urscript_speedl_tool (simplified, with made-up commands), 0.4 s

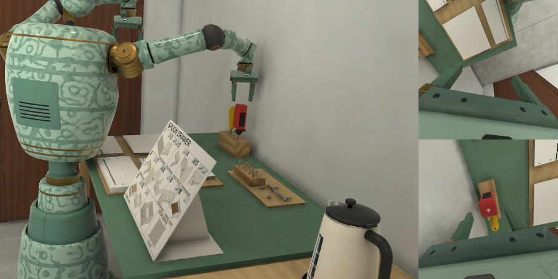R 169 391 1986, 0 100 -1, -94 -1 -33, 68. L -343 205 2076, 0 100 0, -96 0 27, 110. Base. Camera 644, 2 28 96, 100 -7 0

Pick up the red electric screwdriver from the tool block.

right: speedl(in_tool([-0.003, 0.003, 0.124, 0.00, -0.03, -0.04]), a=5)
right: rq_move(97)
left: speedl(in_tool([0.000, 0.000, 0.000, 0.00, 0.00, 0.00]), a=5)
left: rq_move(0)
set_base([0.000, 0.000, 0.000])
